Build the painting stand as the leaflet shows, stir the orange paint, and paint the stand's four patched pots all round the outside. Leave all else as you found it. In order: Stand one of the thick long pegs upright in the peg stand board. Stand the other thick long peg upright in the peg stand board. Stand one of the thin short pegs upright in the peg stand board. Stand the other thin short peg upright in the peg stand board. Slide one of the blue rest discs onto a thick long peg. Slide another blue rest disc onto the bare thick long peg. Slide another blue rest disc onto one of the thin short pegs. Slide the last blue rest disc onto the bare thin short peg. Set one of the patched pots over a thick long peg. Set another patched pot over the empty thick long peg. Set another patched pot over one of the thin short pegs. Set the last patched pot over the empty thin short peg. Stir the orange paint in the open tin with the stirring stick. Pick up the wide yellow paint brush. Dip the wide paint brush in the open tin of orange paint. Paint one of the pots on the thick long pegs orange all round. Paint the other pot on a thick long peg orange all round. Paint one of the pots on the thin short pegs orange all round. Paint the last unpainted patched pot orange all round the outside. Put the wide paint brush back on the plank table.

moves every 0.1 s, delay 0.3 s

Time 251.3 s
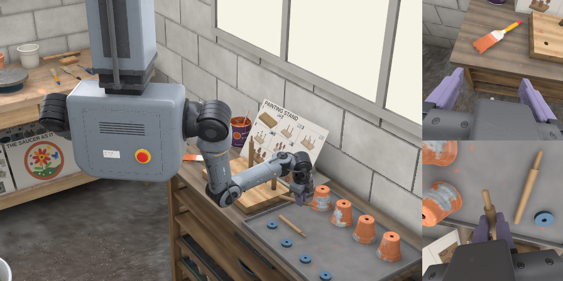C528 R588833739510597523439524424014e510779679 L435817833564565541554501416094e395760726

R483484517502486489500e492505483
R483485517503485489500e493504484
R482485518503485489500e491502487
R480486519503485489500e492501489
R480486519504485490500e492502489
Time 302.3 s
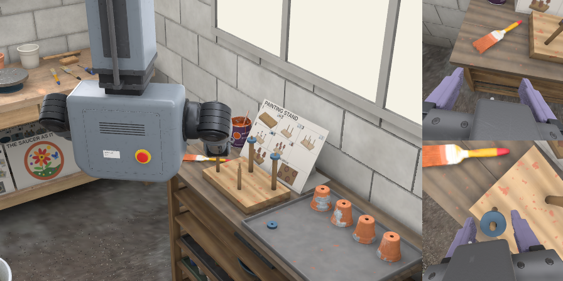C528 R507820821501596526600500497059e506753717 L435817833564565541554501416094e395761726

R506468492500502500500
R511464483500503500500
R517473470500506500500
R522487459500508500500
R524500453500508500500
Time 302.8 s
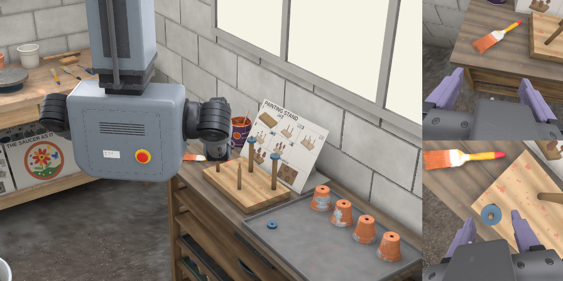C528 R509808818501596527600500495064e506756714 L435817833564565541553501416094e395760726

R523507453500507500500
R523513454499508499500
R522516454498508499500
R523519455499507500500
R523521456499507500500
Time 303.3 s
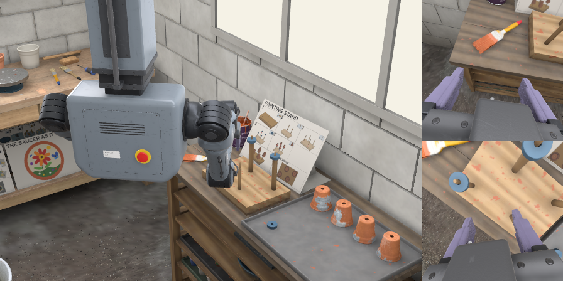C528 R520805795505596527598500481063e508772695 L435817833564565541553501415094e395760726

R522522457499508500500
R522523458499508500500
R523524459499507500500
R524524459500507499500
R524524460500508499500
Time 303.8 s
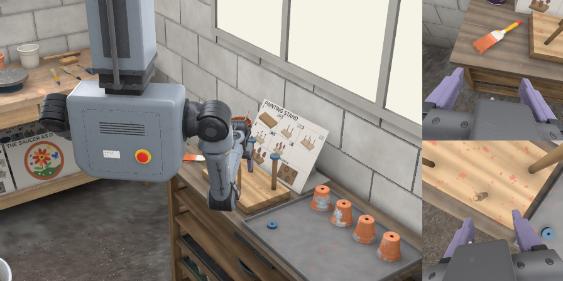C528 R532816770509597524594499467063e510781672 L435817833564565541553501415094e395760726

R524525460500508500500
R525526462500508501500
R525526462500509501500
R526524464500509500500
R525523466500508500500
